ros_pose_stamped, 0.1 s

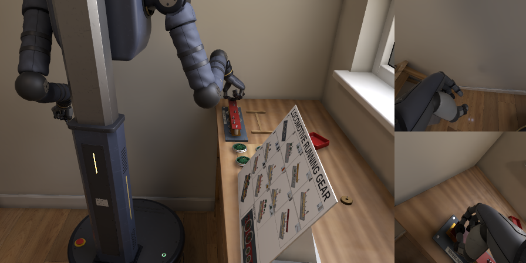R 369 -421 813, -6 12 -99, 38 -92 -14, 7, tips 15 32 107, 19 63 109, 6 45 70, -10 42 62, -22 41 56. L 204 317 706, 0 0 -100, -70 -72 0, 10, tips 15 -29 124, 15 -64 126, 6 -44 74, -10 -40 66, -22 -39 59. Base. Camera -1017 -492 1418, 86 14 -49, 17 -99 1
right_pose: {position: {x: 0.3688, y: -0.4213, z: 0.8130}, orientation: {x: -0.978, y: -0.195, z: 0.017, w: 0.067}}
right_gripper: {position: 0.0074}
right_thumb: {thumb_x: 0.0152, thumb_y: 0.0317, thumb_z: 0.1070}
right_index: {index_x: 0.0186, index_y: 0.0634, index_z: 0.1092}
right_middle: {middle_x: 0.0062, middle_y: 0.0449, middle_z: 0.0702}
right_ring: {ring_x: -0.0100, ring_y: 0.0420, ring_z: 0.0624}
right_little: {little_x: -0.0219, little_y: 0.0409, little_z: 0.0561}
left_pose: {position: {x: 0.2036, y: 0.3172, z: 0.7063}, orientation: {x: 0.926, y: -0.377, z: 0.000, w: 0.002}}
left_gripper: {position: 0.0100}
left_thumb: {thumb_x: 0.0148, thumb_y: -0.0290, thumb_z: 0.1241}
left_index: {index_x: 0.0150, index_y: -0.0642, index_z: 0.1256}
left_middle: {middle_x: 0.0060, middle_y: -0.0437, middle_z: 0.0745}
left_ring: {ring_x: -0.0100, ring_y: -0.0403, ring_z: 0.0660}
left_little: {little_x: -0.0216, little_y: -0.0388, little_z: 0.0595}
base: {forward: 0.0000, left: 0.0000, turn_left: 0.000}

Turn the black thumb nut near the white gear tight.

right_pose: {position: {x: 0.3691, y: -0.4216, z: 0.8124}, orientation: {x: -0.979, y: -0.194, z: 0.017, w: 0.066}}
right_gripper: {position: 0.0058}
right_thumb: {thumb_x: 0.0182, thumb_y: 0.0297, thumb_z: 0.1060}
right_index: {index_x: 0.0176, index_y: 0.0634, index_z: 0.1082}
right_middle: {middle_x: 0.0062, middle_y: 0.0449, middle_z: 0.0694}
right_ring: {ring_x: -0.0100, ring_y: 0.0420, ring_z: 0.0626}
right_little: {little_x: -0.0211, little_y: 0.0410, little_z: 0.0553}
left_pose: {position: {x: 0.2036, y: 0.3170, z: 0.7066}, orientation: {x: 0.926, y: -0.377, z: 0.000, w: 0.002}}
left_thumb: {thumb_x: 0.0148, thumb_y: -0.0285, thumb_z: 0.1242}
left_index: {index_x: 0.0152, index_y: -0.0639, index_z: 0.1247}
left_middle: {middle_x: 0.0059, middle_y: -0.0437, middle_z: 0.0737}
left_ring: {ring_x: -0.0100, ring_y: -0.0403, ring_z: 0.0661}
left_little: {little_x: -0.0213, little_y: -0.0391, little_z: 0.0590}
